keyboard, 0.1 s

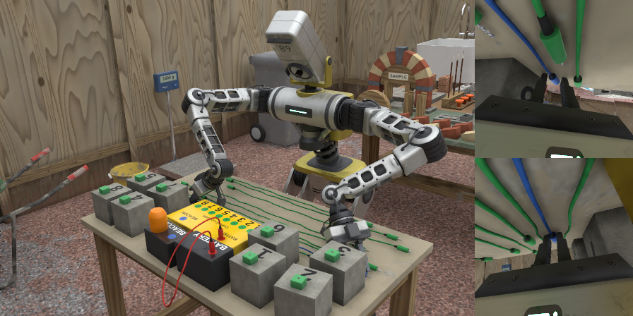R -196 709 1494, -55 71 44, -63 0 -78, 13. L 282 709 1014, 21 71 -67, 95 0 31, 27. Base. Camera 724, -2 35 94, 100 5 0

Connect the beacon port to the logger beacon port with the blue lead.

R> x13 L> x27
